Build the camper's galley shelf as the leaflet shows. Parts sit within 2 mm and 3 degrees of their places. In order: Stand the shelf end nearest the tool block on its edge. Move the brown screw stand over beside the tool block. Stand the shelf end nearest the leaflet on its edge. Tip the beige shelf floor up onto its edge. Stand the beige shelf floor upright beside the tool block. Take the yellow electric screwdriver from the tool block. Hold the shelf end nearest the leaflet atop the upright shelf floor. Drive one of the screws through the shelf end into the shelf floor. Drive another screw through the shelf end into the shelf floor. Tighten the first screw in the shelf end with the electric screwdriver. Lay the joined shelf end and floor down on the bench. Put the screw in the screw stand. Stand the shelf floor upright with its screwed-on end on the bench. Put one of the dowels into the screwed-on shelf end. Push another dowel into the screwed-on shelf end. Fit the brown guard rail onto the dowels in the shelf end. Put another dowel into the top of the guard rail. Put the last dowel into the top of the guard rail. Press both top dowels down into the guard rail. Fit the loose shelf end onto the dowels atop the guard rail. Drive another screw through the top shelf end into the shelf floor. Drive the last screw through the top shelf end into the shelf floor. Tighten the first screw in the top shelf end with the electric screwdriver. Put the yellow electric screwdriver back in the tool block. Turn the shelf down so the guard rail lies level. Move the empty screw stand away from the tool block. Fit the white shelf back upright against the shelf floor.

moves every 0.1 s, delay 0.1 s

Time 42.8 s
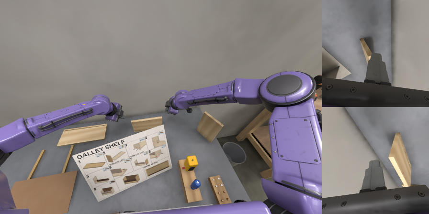C548 R513642373470585542483539409000e582549305 L444643358518592536516461591000e383576274

R500444500 L500444500e498479495
R500445501 L500445501e499481496
R500447500 L500447500e500483497
R500462500 L500463500e501488499
L501480499
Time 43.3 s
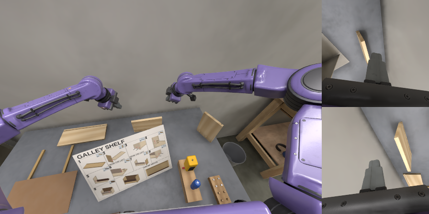C548 R513618373470585542483539409000e588541299 L444619358518592536516461591000e383567272

L500495500
R499500501
hold
hold
hold
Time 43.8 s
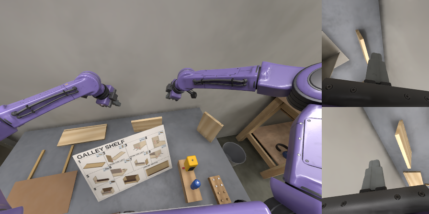C548 R513616373470586542483539409000e589540297 L444616358518592536516462591000e383566272

L500500498
hold
R500500500
hold
hold
B498500503
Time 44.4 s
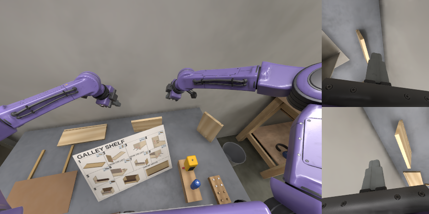C548 R513616373470586542483539409000e588540298 L444616358518592536516461591000e383566272

B491500511
B482500523
L499498496 B471499536
R498496495 L498497494 B462498548
B454498557
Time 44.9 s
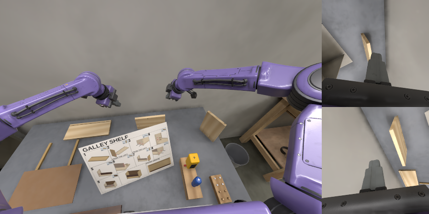C548 R513616373470586542483538409000e588540296 L444617358517592535516462591000e382565270

R498497496 L498498496 B448497563
R500499499 B442496570
B438496576
B436495578
R500499498 L500499498 B435495580
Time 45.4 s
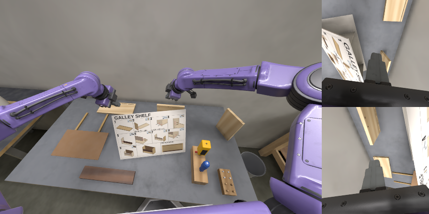C548 R512616373470586542483539409000e588540297 L444616358518592536516462591000e383566271

B435495579
B438495574
B442496570
B447496563
B453497555
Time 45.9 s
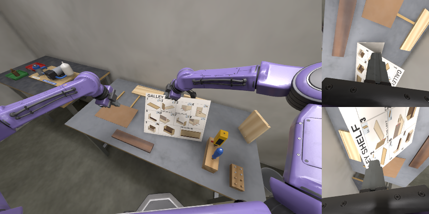C548 R512615373470586542483539409000e588540298 L443616358518592536516461591000e383566272

R502501501 L502500502 B461498547
B470498535
B480499525
R502502503 L502502503 B490499512
R503502504 L503502504 B500499507
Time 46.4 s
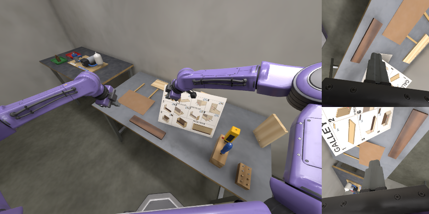C548 R513615373470585543483539410000e588540299 L444616358518591536516461591000e383566273

B512499517
L500501503 B525500535
R497502503 B536501554
L495503503 B545502567
L495503502 B551503573
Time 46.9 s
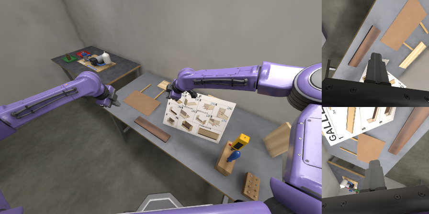C548 R512615373469585542483539410000e587540299 L443615358517592536516461591000e381566273

R497500501 B554504577
B554504577
B551504571
B545503563
B537502551
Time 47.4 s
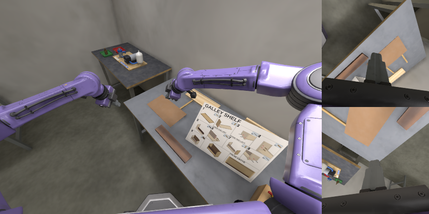C548 R512616373470586542483539409000e588539297 L443616358518592536516462591000e382565271

R501499498 B526502536
R503498497 L502498497 B514501520
L503497497 B506501503
R504497495 L504497496 B505501487
B510501476
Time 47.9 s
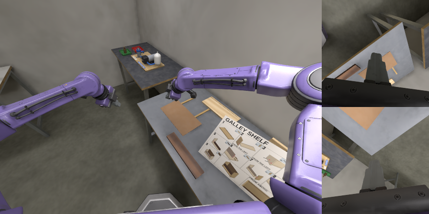C548 R513616373470586542483539409000e589539297 L444617358518592536516462591000e383565271

R503501502 L502501502 B516500466
L501503506 B522500456
R501503504 L501502505 B526500447
R502501501 B530499439
B534499431
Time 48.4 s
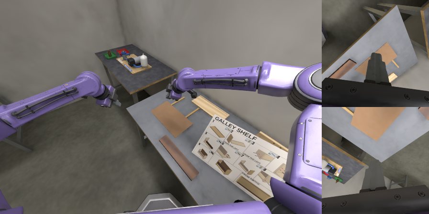C548 R513616373470586542483539409000e589539297 L444616358518592536516461591000e383565272

R503499499500501500500 L503499499 B537498425
B539498421
B541497417
B542497416
B542497415
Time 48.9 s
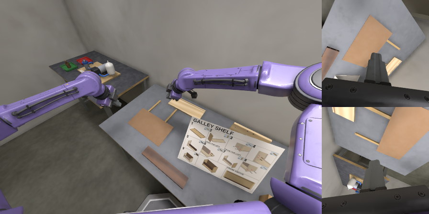C548 R514616373470586542483539409000e589539297 L445616358518592536516461591000e383565272

R502500499 B541497417
B540497419
B538497423
B536497429
B532498437
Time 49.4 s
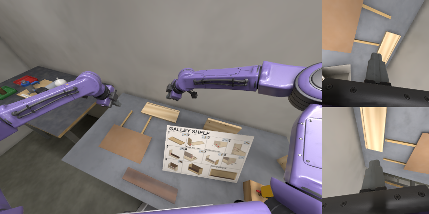C548 R514616373470586542483539409000e589539297 L444616358518592536516462591000e383565272

R500499499 B528498446
B523498455
R499498498 B518499464
L499499498 B513499476
R498499498 L498499498 B508499486
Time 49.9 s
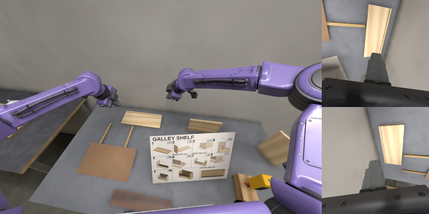C548 R513616373470586542483539409000e588539297 L444616358518592536516462591000e383565272

R497499498500499500500 L497499498
hold
hold
hold
R501500501
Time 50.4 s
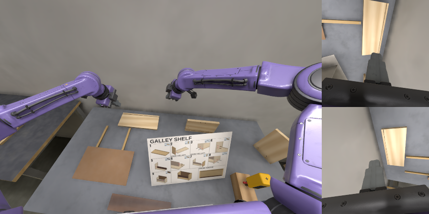C548 R513616373470586542483539409000e589540298 L444616358518592536516461591000e383565272

hold
hold
hold
R497520498498503500500 L491517505500497498500 B500500500
R494541497496505500500 L482535511500495496500
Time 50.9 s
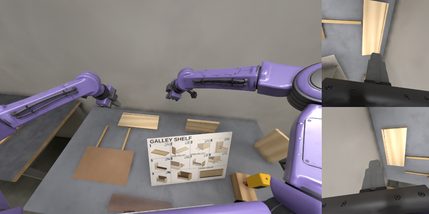C548 R513616373470586542483539409000e588540297 L444616358518592536516461591000e383565272

R492559496495507500500 L475550517500493495500
R490562497494508500500e475519518 L472553519501493494500
R491562496494508501500e474522518 L472553518501492494500
R492561495494508501500e473526518 L473552516501492494500
R492561494495508501500e472527516 L474551516501492494500
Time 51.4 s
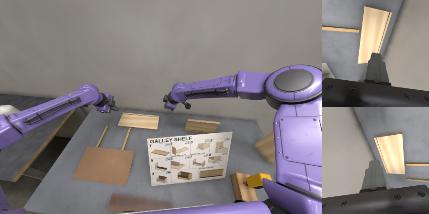C548 R510638372474589538474532409000e580546304 L435635364521590538505461592000e382572271

R492561495495508500500e472531515 L474551517501492494500
R491562495495509500500e472535514 L473552518501492494500
R491562496494508500500e472538512 L472552518500492494500
R491562495494508501500e473541510 L473552518500492494500
R492557496495508501500e477542507 L473552517501493494500
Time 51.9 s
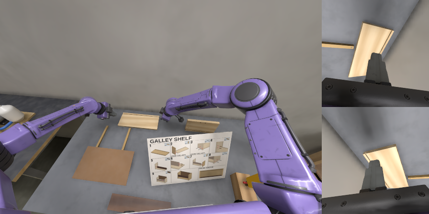C548 R506664370478592533463524410000e567559310 L423657372524588541490461591000e384582274

R495540496e484530504 L474552517501493494500
R498520498 L474549516501493495500
L482534512501494496500
R500500500500500500500
hold
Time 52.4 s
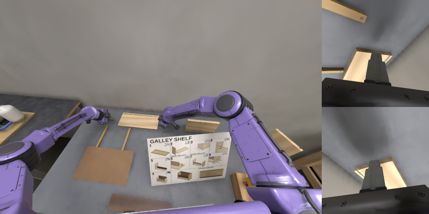C548 R504680368479593531456519412000e561571312 L412678378528586543478462590000e391595279

hold
hold
hold
hold
L500500501
R500500501
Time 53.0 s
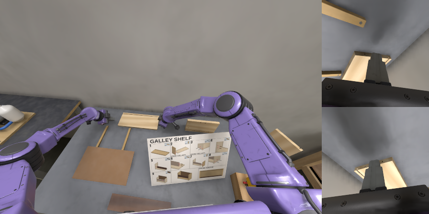C548 R504680369479593531457519412000e561571312 L412680379528585544477461589000e392596279

hold
L500500501
hold
hold
hold
R499509499 L502508499
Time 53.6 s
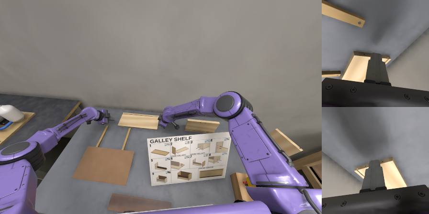C548 R504680369479593531457519412000e561571312 L411680380528585544477461589000e392596280

R498518499 L504517499
R497525499499500500500 L505525499
R495524500 L506525500500500501500
R493519501 L507520499
R491512500 L509512498
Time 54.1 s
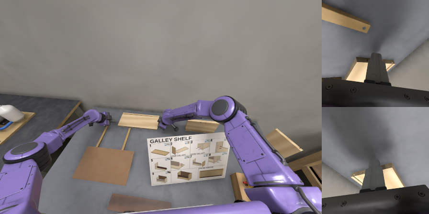C548 R503687369479593530456519412000e559577312 L413686379527585544477461589000e395600281

R491505500 L509505498
R492499500 L509499498e499502498
R494486498 L506486496e489492494
R496471494 L502472493
R496456491 L501456491
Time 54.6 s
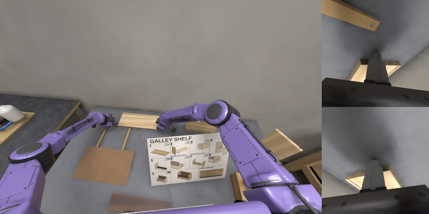C548 R500689369480593530456519412000e556580312 L416689379527586544477461589000e396601281

R497449492e511457498 L502449491
R499451505e515470498 L504450505
R501458522e517490500 L506458522
R503471538e511509502 L508470539
R504483546e506522502 L509482546
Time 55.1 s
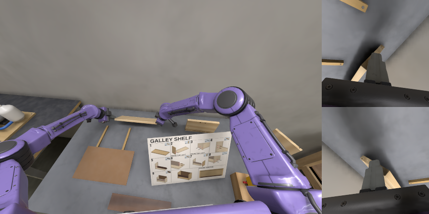C548 R500670370480593531456519412000e560566312 L416670380526586544477461589000e389590280

R504492541e500526502 L508491541
R503499531e497524501 L507498531
R501503518 L505501518
hold
hold
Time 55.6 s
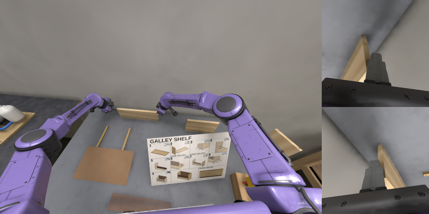C548 R501666385479593530456519412000e561575312 L417665394526586544477461589000e403593290

L503503501
hold
hold
hold
R499502505500500500500 L504503505
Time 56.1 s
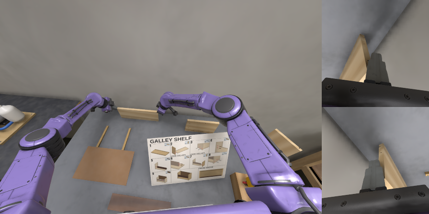C548 R501666385479593530456519412000e560575313 L418665395526586545477461589000e405593291

R500501509 L504503509
R500502509
L504502505
hold
hold
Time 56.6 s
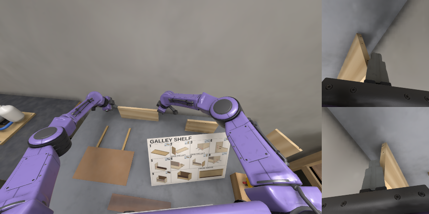C548 R502667388480593530456519412000e559577312 L418666397526586545477461589000e409594293

hold
R501500500 L501502500
R503500499 L499502500
R506498499 L496500501
R508495499 L494497501
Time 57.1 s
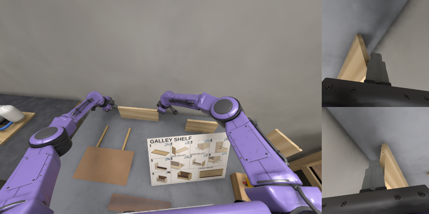C548 R502667387480593530456519412000e560577312 L418666397527586544477461589000e410594293

R510490499 L491490501
R511484499 L490483501
R510475498 L489474501
R509469499 L491469501
R506475499 L494476500
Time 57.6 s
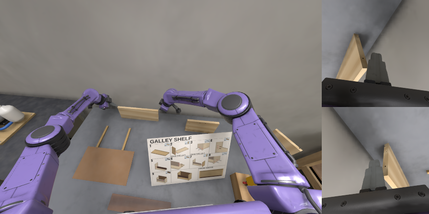C548 R506660387479593531456519412000e564572312 L414660398527586544477461589000e409592293

hold
L499496500
hold
hold
R500489500 L502500481499505501500e474498485
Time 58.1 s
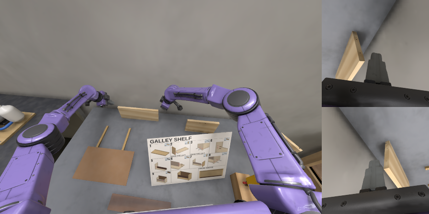C548 R507655387479593530456519412000e567567312 L413655398527586544477461589000e406589292

R500478499 L504500460498510503500e453494469
R500478499 L504500442497513504500
R499486498 L505499436497514504500
L505500435496514504500
L506501436496515504500
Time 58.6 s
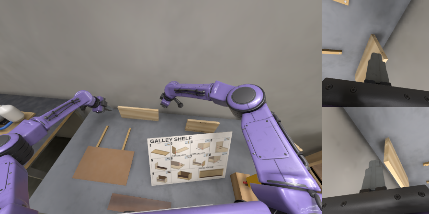C548 R507649387479593530456519412000e568564312 L414654380528588538492463592000e390585281

L506502436495515504500e470493459
L506502436495515504500e474494459
L505501436495515504500e478495461
L505500436496515504500e481494462
L505501436496515504500e483496460
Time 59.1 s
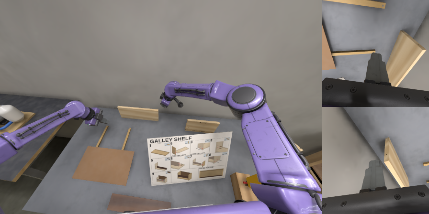C548 R507649387479593530456519412000e568563311 L416655353529592526515469594000e376581263

L505501436496515504500
L505501436495515505500
L504500437495515505500
L504501437495515504500
L504501439496515504500
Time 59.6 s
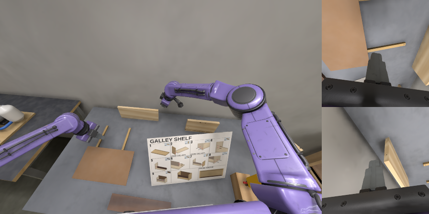C548 R507649387479593530456519412000e568563311 L418655326527595515537475590000e370579245

L504501455497511503500
L502500475
hold
hold
hold
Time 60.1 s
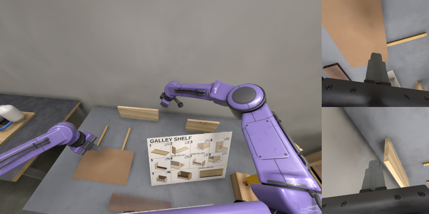C548 R507649387479593530456519412000e568563311 L419655311525596509548479585000e368578235

R500500500
B500500493
B500500479
R502500500 L501500501 B500500462
B500500449
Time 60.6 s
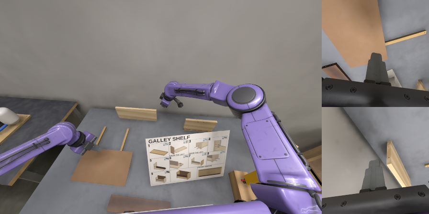C548 R508648387480593530456519412000e567563312 L419655312526596509548479585000e369579233

L503499502 B500500438
R503500500 B500500431
B500500427
L501500500 B500500429
B500500434
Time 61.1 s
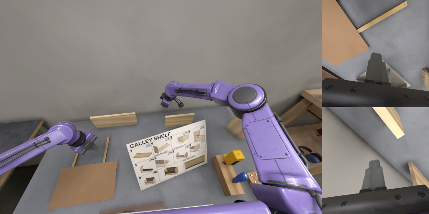C548 R508649387479593530456519412000e566563313 L419655312525596509548480585000e368578231

B500500442
R499500500 L499500499 B500500453
B500500468
R498500499 B500500484
R496499499 L498500498
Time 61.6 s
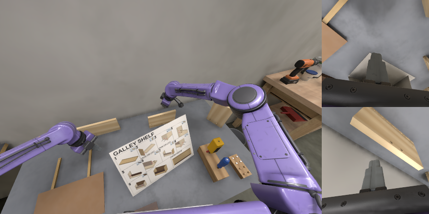C548 R508649387479593530456519412000e567563311 L419655312525596509548480586000e368578234

hold
hold
hold
hold
hold
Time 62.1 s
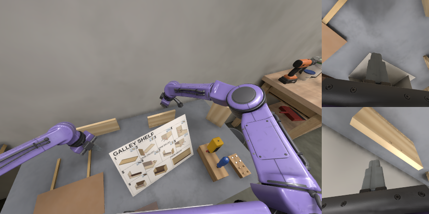C548 R507649387479593530456519412000e568563311 L419655311525596509548479585000e369578235

hold
L488500510499493502510
L476500521497486503517
L467500530496481504500
L465501532495480505508
